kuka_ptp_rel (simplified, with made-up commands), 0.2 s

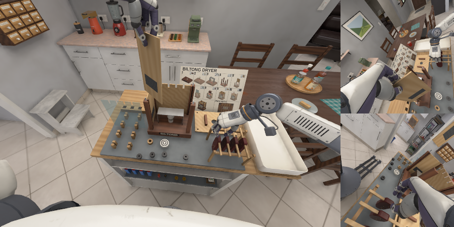R joints 59 60 -70 107 102 -63 -52, 458 -195 184, 0 0 -100, 0 100 0, 22, tips 15 28 124, 24 65 125, 6 65 125, -10 40 66, -22 39 60. L joints 124 44 -91 97 111 -73 13, 522 118 546, -1 0 -100, -71 71 1, 0, tips 15 -40 124, 24 -53 125, 7 -53 125, -9 -36 64, -21 -40 53. Torso joints 865. Base. Head 6 50. Camera 127 8 692, 64 7 -76, 11 -99 0

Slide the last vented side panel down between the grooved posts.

R: PTP_REL {A1 0.02, A2 0.10, A3 0.05, A4 0.05, A5 0.10, A6 -0.04, A7 -0.04}
L: PTP_REL {A1 -3.90, A2 -8.10, A3 2.31, A4 -9.84, A5 4.74, A6 -0.50, A7 -12.65}
